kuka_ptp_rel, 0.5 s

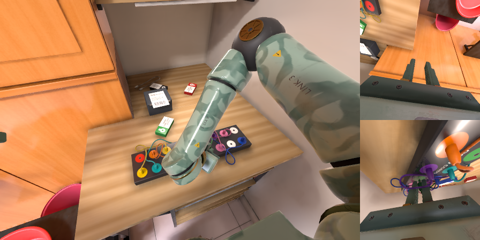R joints 117 9 -136 130 -146 117 -37, 389 -215 47, 37 -64 -67, 87 50 0, 11. L joints 109 68 -71 135 122 -116 104, 452 274 266, 50 0 -87, 0 100 0, 26. Torso joints 251. Base. Head -20 47. Camera 179 -27 485, 64 -24 -73, -34 -94 0

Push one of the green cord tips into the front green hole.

R: PTP_REL {A1 -1.24, A2 -0.30, A3 -0.96, A4 -0.65, A5 -1.19, A6 -0.43, A7 1.13}
R: GRIP(0.0)
L: PTP_REL {A1 0.02, A2 -0.13, A3 -0.04, A4 -0.08, A5 0.00, A6 -0.06, A7 0.07}
